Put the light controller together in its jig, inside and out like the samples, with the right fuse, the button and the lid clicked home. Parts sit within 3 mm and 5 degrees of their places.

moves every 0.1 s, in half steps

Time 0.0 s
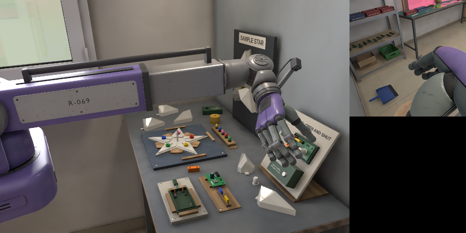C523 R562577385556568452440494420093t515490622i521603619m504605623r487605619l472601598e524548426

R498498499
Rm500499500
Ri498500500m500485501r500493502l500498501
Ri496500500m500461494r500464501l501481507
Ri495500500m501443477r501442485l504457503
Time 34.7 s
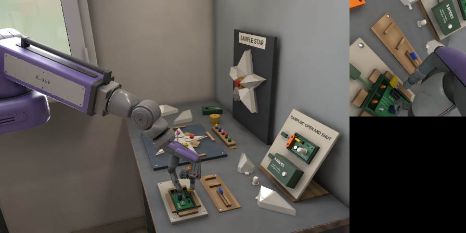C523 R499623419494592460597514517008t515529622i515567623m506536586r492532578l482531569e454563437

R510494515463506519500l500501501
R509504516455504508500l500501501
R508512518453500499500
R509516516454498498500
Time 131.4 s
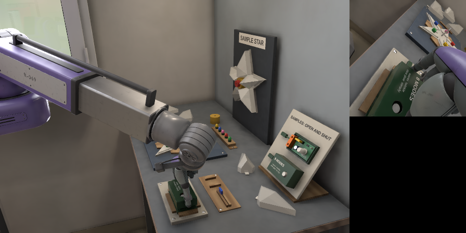C523 R497624415501600502473499596058t515493622i516601619m507533570r492529564l483531556e486567399

hold
R499500502
hold
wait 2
R501500498498500499500
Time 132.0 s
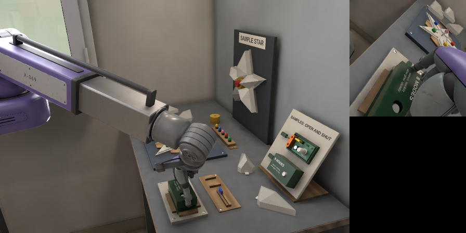C523 R497624415501600502473499596058t515494623i516601619m507533570r492529564l483531556e486567400

R500502496
R499502497
hold
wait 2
R499504502
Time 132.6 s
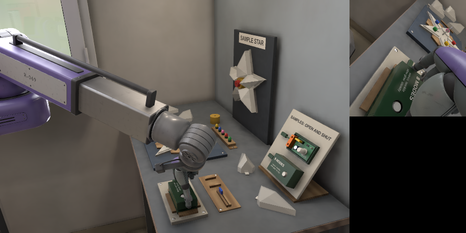C523 R497624414501600501473499596058t515494623i516601619m507533570r492529564l483531556e486568399

R499510502
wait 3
Rt500507501i500494502r500500499
Rt501500500i500501500r500499500l499500500
Rt500499500i500499500r500500499l500500499
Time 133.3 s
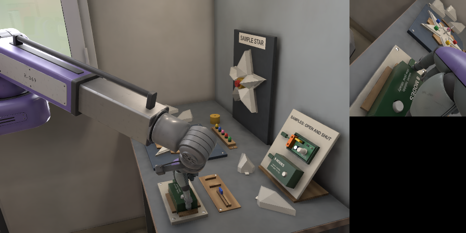C523 R497626415501600501473499596059t515493622i515603619m507533570r492529565l483531556e486569400

R499500502r500500499l501500500
Rl501500500
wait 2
Rt500502501
hold
Rt500503501
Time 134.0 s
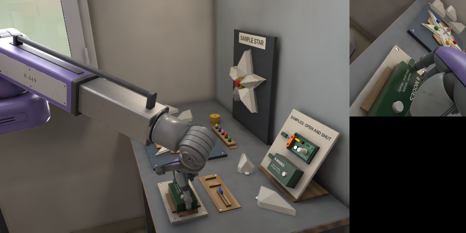C523 R497626415501600501473499596061t515491623i516602619m507533570r492528564l483531556e486569400

hold
R497498501t500503500
R497490501i500498501
R500482500t500503500
R500478500
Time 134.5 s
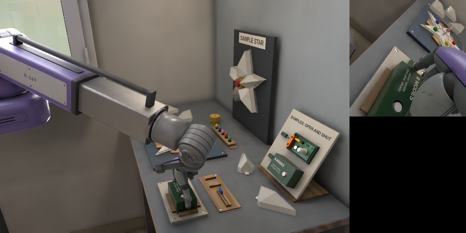C523 R497624415501600501473499596060t515492622i515602619m507533570r492528564l483531556e486567400

R500480500i500497501
R499486502t500503501
hold
Rt500504501i500497501
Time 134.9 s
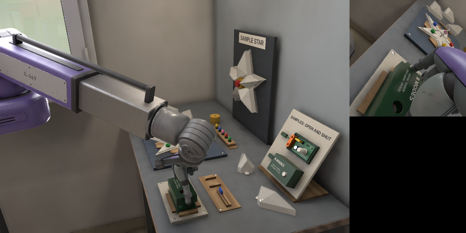C523 R497622415501600501473499596060t515492622i515602619m507533570r492528564l483531556e486565400

hold
Ri500496501
R498502499t499505501i500495502m499504516r499503513l499501515
R498506499t500510502i500490503m500502513r499502510l500501512
R498510499501500498500t500515502i500486503m500501505r500501502l501501505
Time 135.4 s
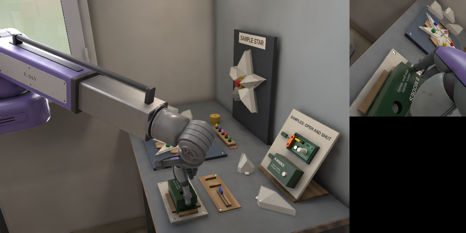C523 R497623415501600501473499596060t515492623i516600620m506535582r491531575l482531566e485566400

R500512500i500487503m501499496l502500496
R500510500t500516502
Rm500499496r500499496l501500496
Rt501516502m500499496r500499496l500500497
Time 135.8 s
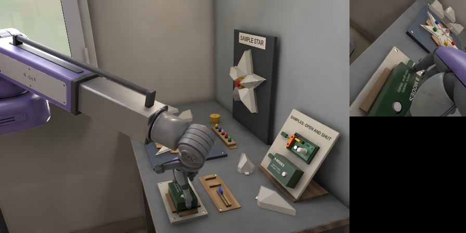C523 R497624415502600502473499596059t515493623i515600620m507533576r492529569l484531560e485568399

hold
Ri500487503m500499496r500499496l500500498
hold
R499500502498502499500m500500496r500500496
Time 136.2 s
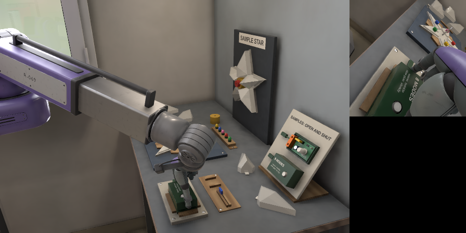C523 R497624415502600501473499596058t515493623i515600620m507532572r492528566l483531558e485568399

R498502504497504501500
R498504504
R499506502
hold
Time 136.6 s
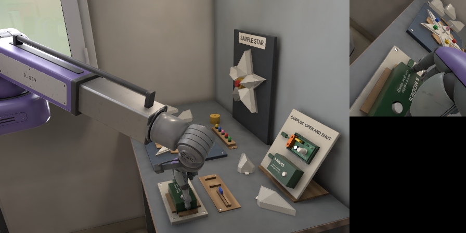C523 R496625415502600500475500597059t515492623i515600620m507533570r492529565l483531557e485568400

hold
hold
R498500499498498499500
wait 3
R500500500
hold
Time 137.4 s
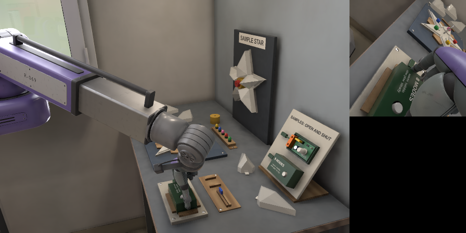C523 R496625415502600500474500597059t515493623i515600620m507533570r492529565l483531557e485568400

hold
R500496500
R500494500
R500494500
hold
